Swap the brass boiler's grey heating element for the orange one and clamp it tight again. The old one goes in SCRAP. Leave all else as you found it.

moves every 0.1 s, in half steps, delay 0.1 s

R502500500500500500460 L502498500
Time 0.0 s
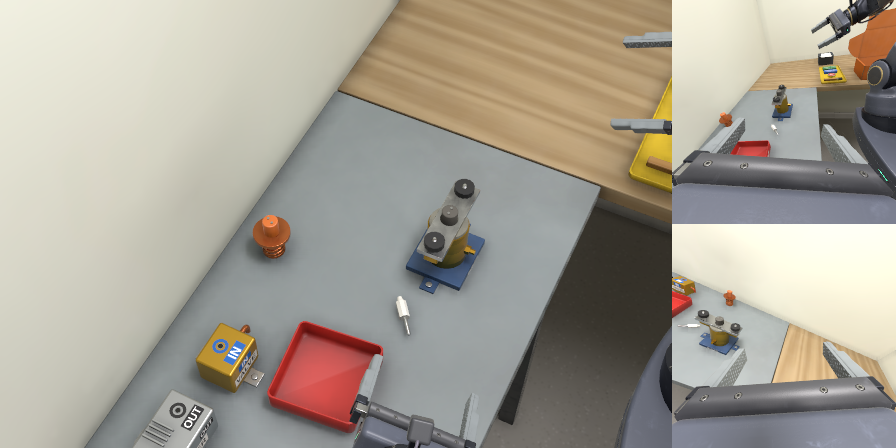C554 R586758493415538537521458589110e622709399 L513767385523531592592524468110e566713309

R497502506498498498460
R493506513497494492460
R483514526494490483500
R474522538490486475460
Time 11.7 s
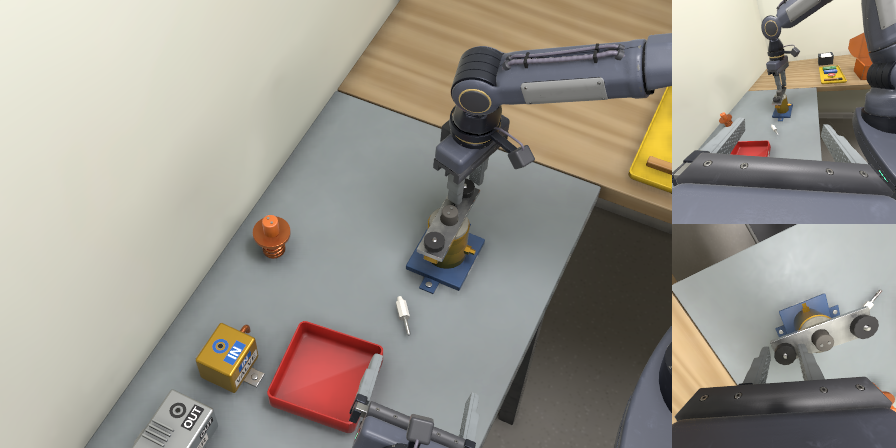C554 R536799479500600500423500436039e606713457 L513766385523531592592524468110e566713309

R502500498498618500500
R502500498498616500500
R502498500498616500500
R502498500498618502500
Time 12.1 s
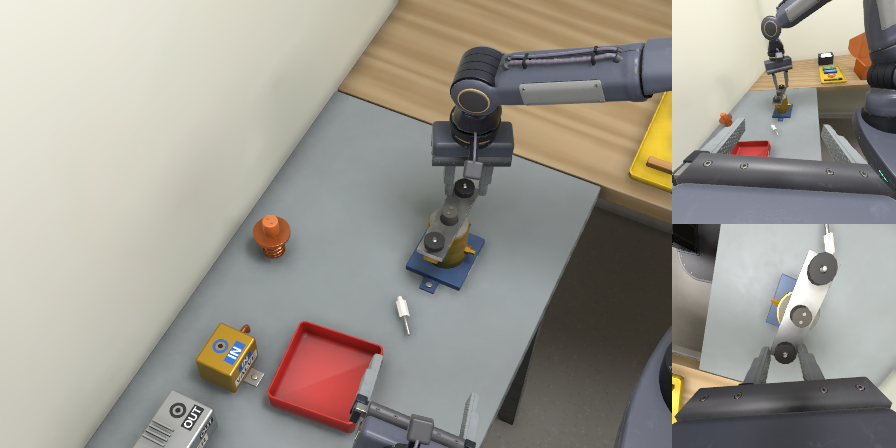C554 R536799479500600500403500524039e604712454 L513766385523531592592524468110e566713309

R502498500498618502500
R502500498498618502500
R502500498500616500500
R502498500498618500500
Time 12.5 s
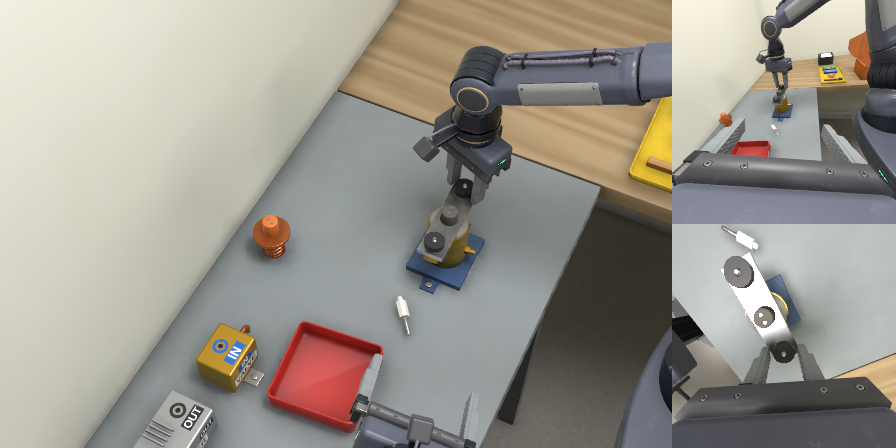C554 R536799479500600500453500588039e603711450 L513766385523531592592524468110e566713309

R502498500498618500500
R502500500498610500500e483498470
R502500498500568500500
R502498500502528500500
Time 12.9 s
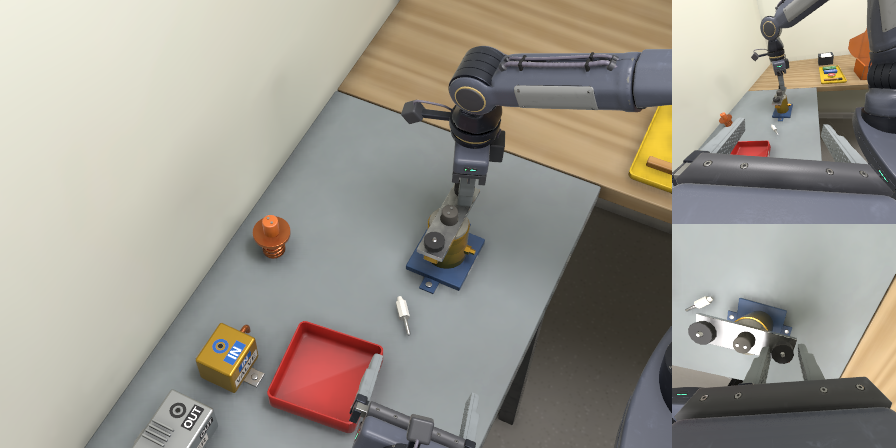C554 R536799479500600499530500596039e600711445 L513766385523531592592524468110e566713309

R502498500
R502498500500500500461
hold
hold
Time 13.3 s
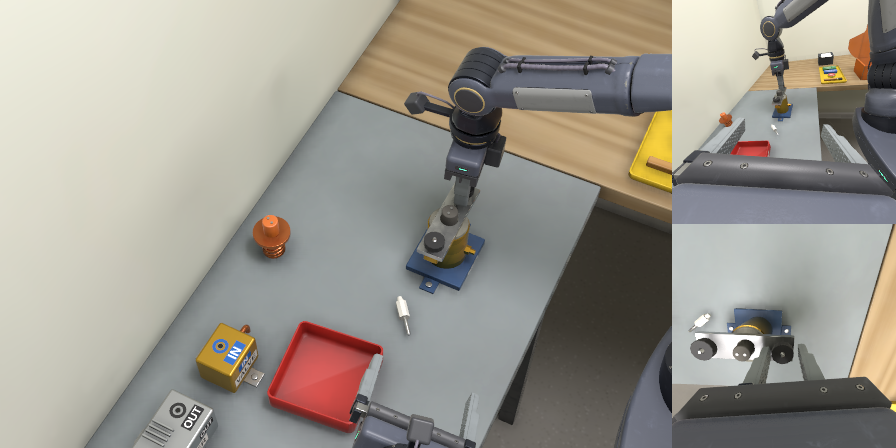C554 R536799479500600500534500594039e600711445 L513766385523531592592524468110e566713309

hold
hold
hold
R504500502500492500500
R504500502502454500500
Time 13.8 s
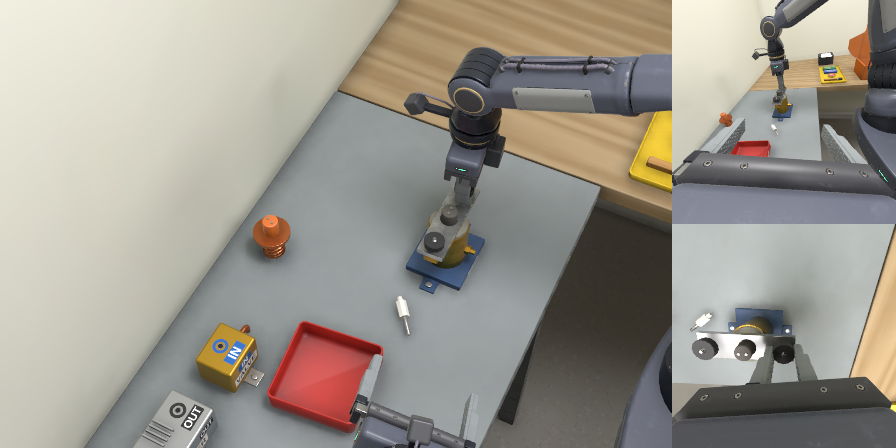C554 R535799479500600500534500594028e600711445 L513766385523531592592524468110e566713309

R504498502502410500500
R502498502502386500500
R502498502502382500500
R502498500504384500500
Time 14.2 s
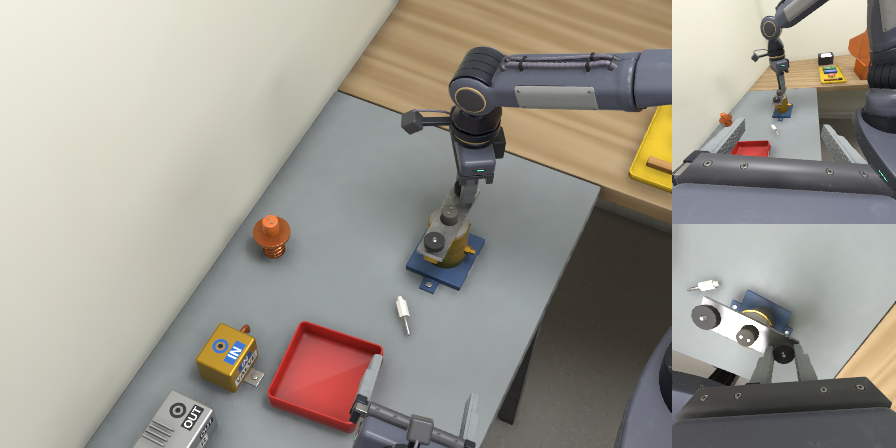C554 R535799479500600499473501596028e602711449 L513766385523531592592524468110e566713309

R504498500504382500500
R504498500504384500500
R504498500504384500500
R504498498504380500500
